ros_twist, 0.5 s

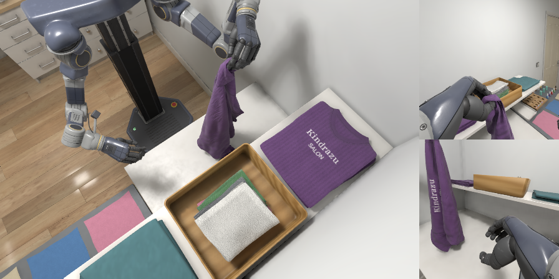R 464 -206 323, 6 61 -79, 93 24 26, 36, tips 15 21 124, 21 72 125, 4 72 125, -12 72 122, -27 75 109. L 554 156 662, 19 -64 -75, -87 24 -42, 0, tips 18 -46 121, 21 -60 126, 4 -55 124, -12 -51 122, -28 -53 109. Base. Camera 920 -181 1286, -30 22 -93, 59 81 0

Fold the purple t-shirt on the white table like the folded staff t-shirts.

right_twist: {linear: {x: 0.000, y: 0.000, z: 0.000}, angular: {x: 0.00, y: 0.00, z: 0.00}}
right_gripper: {position: 0.036}
right_thumb: {thumb_x: 0.000, thumb_y: 0.000, thumb_z: 0.000}
right_index: {index_x: 0.000, index_y: 0.000, index_z: 0.000}
right_middle: {middle_x: 0.000, middle_y: 0.000, middle_z: 0.000}
right_ring: {ring_x: 0.000, ring_y: 0.000, ring_z: 0.000}
right_little: {little_x: 0.000, little_y: 0.000, little_z: 0.000}
left_twist: {linear: {x: 0.000, y: 0.000, z: 0.000}, angular: {x: 0.00, y: 0.00, z: 0.00}}
left_gripper: {position: 0.000}
left_thumb: {thumb_x: 0.000, thumb_y: 0.000, thumb_z: 0.000}
left_index: {index_x: 0.000, index_y: 0.000, index_z: 0.000}
left_middle: {middle_x: 0.000, middle_y: 0.000, middle_z: 0.000}
left_ring: {ring_x: 0.000, ring_y: 0.000, ring_z: 0.000}
left_little: {little_x: 0.000, little_y: 0.000, little_z: 0.000}
cmd_vel: {linear: {x: 0.000, y: 0.000}, angular: {z: 0.000}}
